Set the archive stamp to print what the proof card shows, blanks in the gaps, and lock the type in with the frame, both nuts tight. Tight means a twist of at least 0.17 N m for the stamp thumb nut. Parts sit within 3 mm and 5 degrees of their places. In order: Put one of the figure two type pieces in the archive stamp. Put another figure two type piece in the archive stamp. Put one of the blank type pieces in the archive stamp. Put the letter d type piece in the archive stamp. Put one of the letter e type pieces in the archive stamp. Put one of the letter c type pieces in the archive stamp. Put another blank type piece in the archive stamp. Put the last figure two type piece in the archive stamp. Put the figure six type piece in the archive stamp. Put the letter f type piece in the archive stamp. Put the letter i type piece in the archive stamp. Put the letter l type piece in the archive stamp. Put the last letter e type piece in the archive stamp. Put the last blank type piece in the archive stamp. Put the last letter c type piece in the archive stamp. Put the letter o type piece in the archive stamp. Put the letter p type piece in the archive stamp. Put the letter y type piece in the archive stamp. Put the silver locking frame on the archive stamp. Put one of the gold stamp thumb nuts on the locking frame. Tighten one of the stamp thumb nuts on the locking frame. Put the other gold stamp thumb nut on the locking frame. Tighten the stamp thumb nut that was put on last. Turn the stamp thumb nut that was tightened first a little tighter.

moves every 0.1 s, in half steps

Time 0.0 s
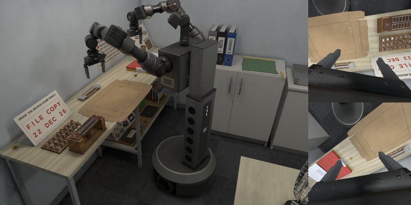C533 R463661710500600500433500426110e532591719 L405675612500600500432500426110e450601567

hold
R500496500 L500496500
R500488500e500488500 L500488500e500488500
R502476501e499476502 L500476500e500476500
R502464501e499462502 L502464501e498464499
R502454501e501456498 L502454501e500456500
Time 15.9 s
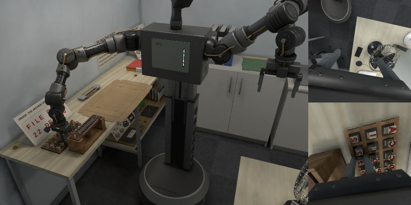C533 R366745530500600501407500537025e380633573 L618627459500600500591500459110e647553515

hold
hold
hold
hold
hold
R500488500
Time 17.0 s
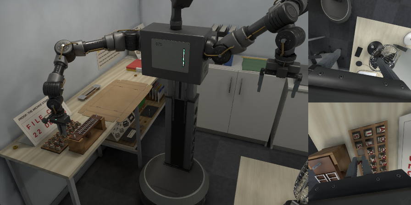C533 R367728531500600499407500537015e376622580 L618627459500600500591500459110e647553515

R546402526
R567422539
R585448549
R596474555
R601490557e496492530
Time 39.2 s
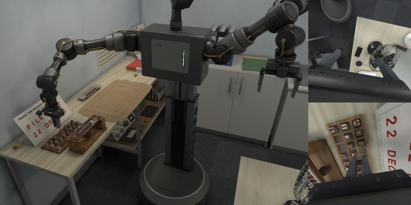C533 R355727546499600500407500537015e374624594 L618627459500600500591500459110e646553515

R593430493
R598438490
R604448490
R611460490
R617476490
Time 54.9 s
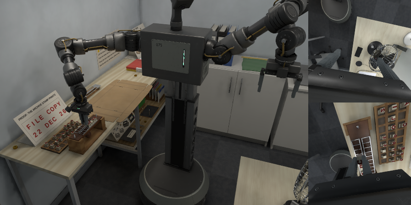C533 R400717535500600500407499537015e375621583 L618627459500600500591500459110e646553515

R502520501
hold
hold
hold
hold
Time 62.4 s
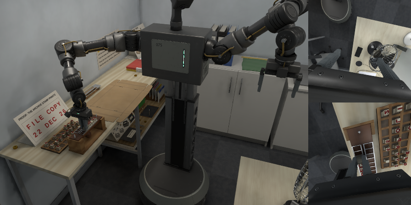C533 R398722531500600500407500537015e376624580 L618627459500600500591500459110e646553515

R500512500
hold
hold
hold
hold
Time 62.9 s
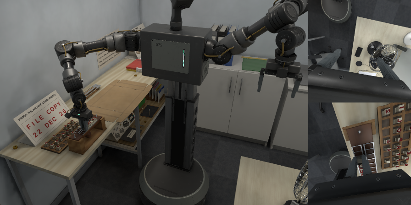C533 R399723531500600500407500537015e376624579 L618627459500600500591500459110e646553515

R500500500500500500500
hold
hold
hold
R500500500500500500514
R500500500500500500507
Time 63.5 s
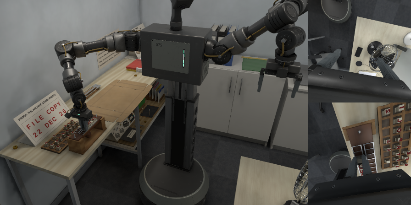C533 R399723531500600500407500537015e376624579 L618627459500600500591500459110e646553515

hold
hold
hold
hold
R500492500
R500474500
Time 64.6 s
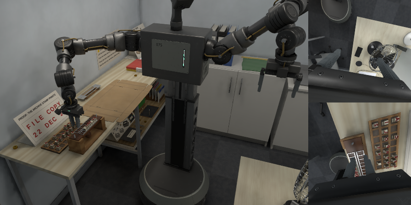C533 R386714526500600500407500537025e376620580 L618627459500600500591500459110e646553515

R391510455
R398526458
R415552465
R435576474
R455592483
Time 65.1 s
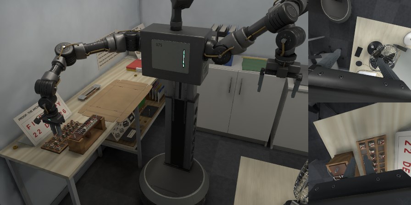C533 R363723517501600501407500537025e381626568 L618627459500600500591500459110e646553515

R476588490
R491570497
R498544499
R500520500
R499506502
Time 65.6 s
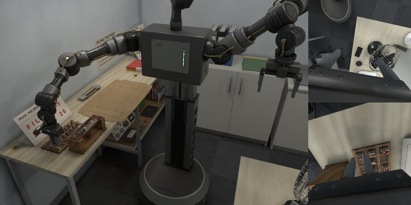C533 R360738516500600500407500537025e385636562 L618627459500600500591500459110e646553515

hold
hold
R502514501
R503528503
R503534503
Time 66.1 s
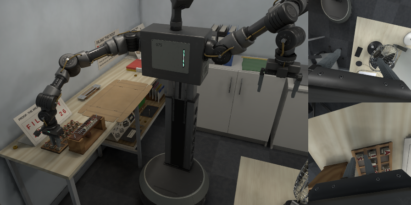C533 R360741516500600500407500537025e386638561 L618627459500600500591500459110e646553515

R502528501
R500518500
R499510502
hold
hold
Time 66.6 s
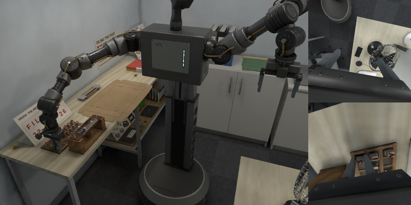C533 R360745516500600500407500537025e387641560 L618627459500600500591500459110e646553515

R500500500500500500483
hold
hold
hold
R500494500
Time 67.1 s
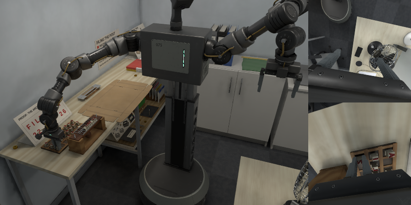C533 R360745516500600500407500537015e387641560 L618627459500600500591500459110e646553515

R500474500
R500448500
R504418501e475436525
R510396501
R525386508
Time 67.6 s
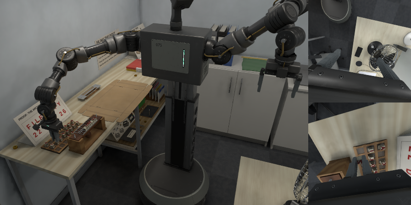C533 R361727516499600500407500537015e382629565 L618627459500600500591500459110e646553515

R540390513
R567414520
R592440526
R609470534
R615490534
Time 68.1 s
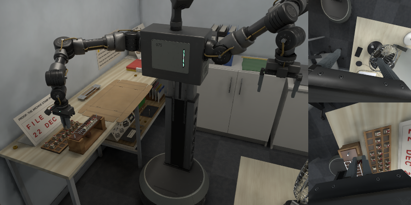C533 R381711522499600500407499537015e377618577 L618627459500600500591500459110e646553515

R607514533e497504508
R594530529
R559542520
R527544509
R505530504
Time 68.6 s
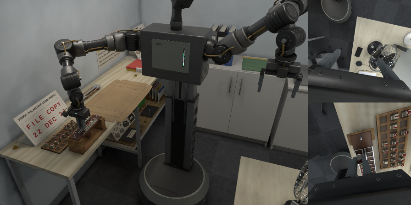C533 R397719527500600501407500537015e377622577 L618627459500600500591500459110e646553515

R499512502
hold
hold
hold
hold
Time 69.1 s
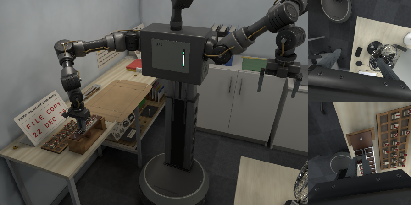C533 R397719527500600500407500537015e377623577 L618627459500600500591500459110e646553515

R500506500
R501510503
R501512503
R501510503
R500510500
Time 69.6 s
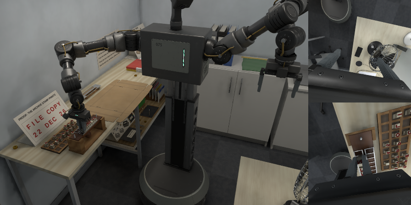C533 R397722527500600500407500537015e377624577 L618627459500600500591500459110e646553515

R500510500
R500508500
hold
hold
hold
R500500500500500500514
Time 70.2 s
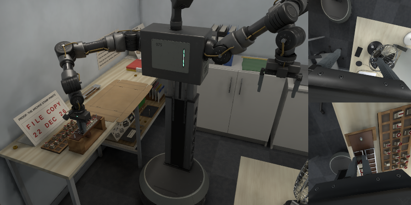C533 R397723527500600500407500537015e377625577 L618627459500600500591500459110e646553515

R500500500500500500507
hold
hold
hold
hold
R500488500
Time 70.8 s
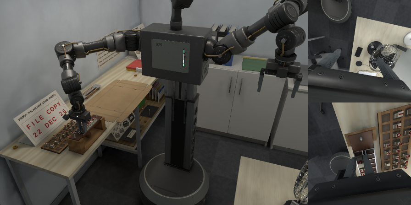C533 R397723527500600500407500537022e377625577 L618627459500600500591500459110e646553515

R500466500
R483454513500500500503
R454458537
R427474560
R413494572
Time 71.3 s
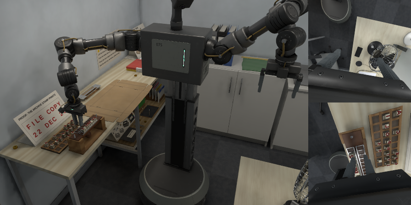C533 R389715533500600500407500537025e375620586 L618628459500600500591500459110e646553515

R413524570
R425556561
R446580543
R467594525e503534499
R484586511
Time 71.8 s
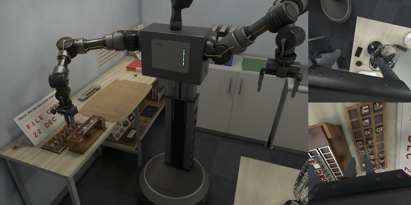C533 R373729547500600501407500537025e374626597 L618627459500600500591500459110e646553515

R494566504
R499540502
hold
hold
hold
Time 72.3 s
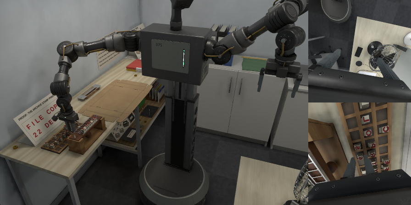C533 R372738547500600500407500537025e374630595 L618627459500600500591500459110e646553515

hold
R501516503
R500528506
R500534506
R499526502
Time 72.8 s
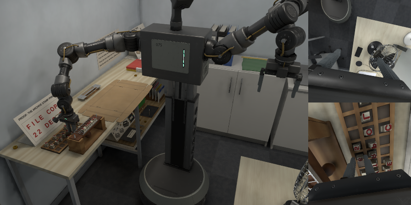C533 R372742548500600500407500537025e375632594 L618627459500600500591500459110e646553515

R502518501
R500508500
hold
hold
R500500500498500499483
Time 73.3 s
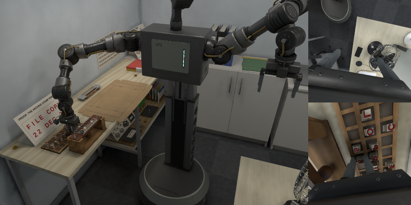C533 R373745548500600500407500537025e375634593 L618627459500600500591500459110e646553515

hold
R500500500500500500500
hold
R500496500
R500476500
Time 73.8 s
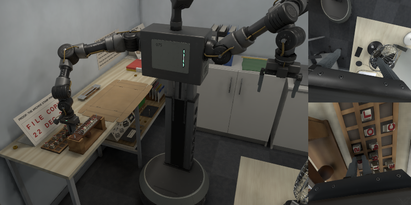C533 R373744548500600500407500537015e375634593 L618627459500600500591500459110e646553515

R500452500
R503422499
R506402496
R513390485
R523394476e496450499
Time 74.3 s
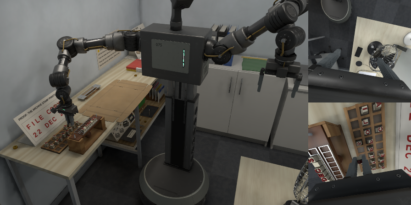C533 R374723546500600499407500537015e373625599 L618627459500600500591500459110e646553515

R540410456
R555434436
R570462422
R574486417
R570512422
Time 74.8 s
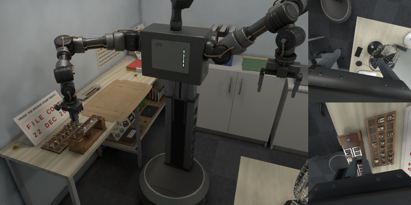C533 R389711529500600500407500537015e375618586 L618627459500600500591500459110e646553515

R559532437
R537542464
R515540488
R502526501
hold
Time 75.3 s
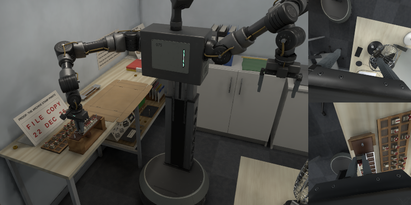C533 R395720523500600500407500537015e378624574 L618627459500600500591500459110e646553515

hold
hold
hold
R501504503
R501510504
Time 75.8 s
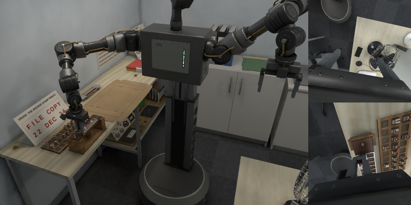C533 R396720523500600500407500537015e378624575 L618627459500600500591500459110e646553515

R501512504
R499510502
R500510500e501498496
R500510500
R500508500
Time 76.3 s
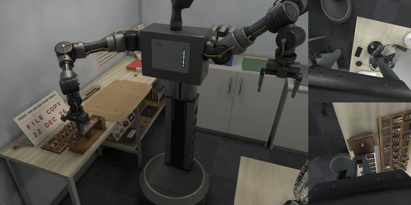C533 R396723524500600500407500537015e378624574 L618627459500600500591500459110e646553515

R500504500
hold
hold
R500500500500500500514
R500500500500500500507
hold
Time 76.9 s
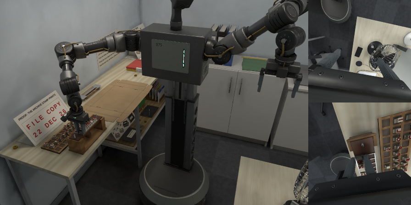C533 R396723524500600500407500537029e378625574 L618627459500600500591500459110e646553515

hold
hold
hold
R500496500
R500480500
R496460505500500500503
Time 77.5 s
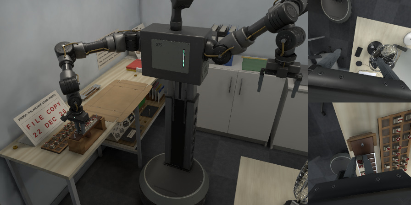C533 R395722524500600500407500537022e378624574 L618627459500600500591500459110e646553515

R478456528
R456462557
R439480581
R430494591
R427510594
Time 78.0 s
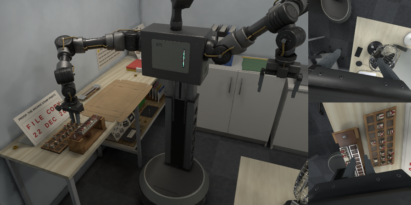C533 R385714538500600500407500537025e374620591 L618627459500600500591500459110e646553515

R429520592
R432530589
R434538585
R434546585
R437554582
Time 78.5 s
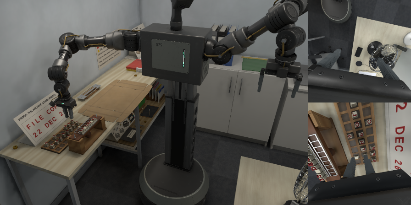C533 R368722560500600500407500537025e373623612 L618627459500600500591500459110e646553515

R448562569
R460568550
R478560528e500516494
R492546510e500510487
R497524501
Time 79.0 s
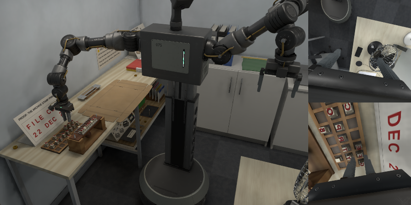C533 R359737571500600500407500537025e374627615 L618627459500600500591500459110e646553515

R500508500
hold
hold
hold
R501514498
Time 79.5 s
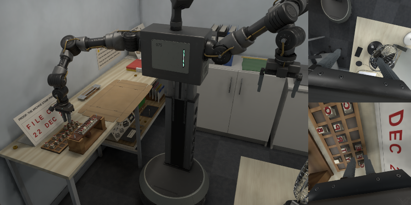C533 R359738571500600500407500537025e374627614 L618627459500600500591500459110e646553515

R501528496
R501534498
R498526499
R500518500
R500508500
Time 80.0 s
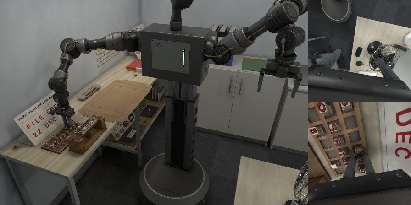C533 R359744570500600500407500537025e374630611 L618627459500600500591500459110e646553515

hold
hold
R500500500500500500483
hold
hold
hold
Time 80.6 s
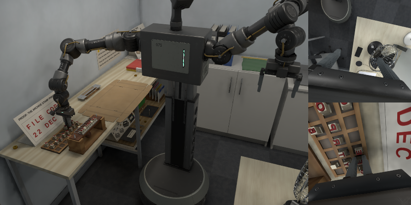C533 R359745570500600500407500537015e374630610 L618627459500600500591500459110e646553515

hold
hold
R500496500
R500476500
R503450499
R511422497
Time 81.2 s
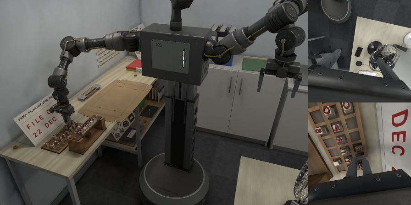C533 R360738570500600500407500537015e374628613 L618627459500600500591500459110e646553515

R528406490
R552408483
R574418474
R590428471
R595436466e495478484
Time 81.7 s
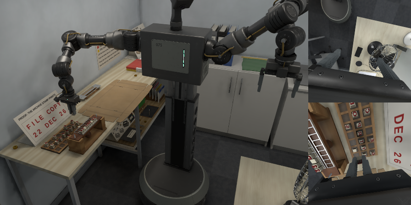C533 R375718565499600500407500537015e374622620 L618627459500600500591500459110e646553515

R602448464
R604464465
R601494468
R587522472
R555542487
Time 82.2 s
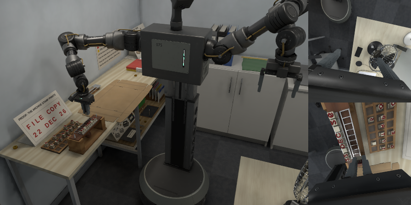C533 R398715557500600500407499537015e373620607 L618627459500600500591500459110e646553515

R522544497
R503528503
hold
hold
hold
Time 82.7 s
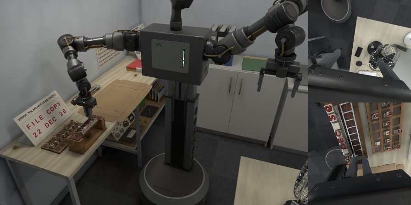C533 R400719558500600500407500537015e373623605 L618627459500600500591500459110e646553515

hold
hold
R502506501
R501512503
R501512503
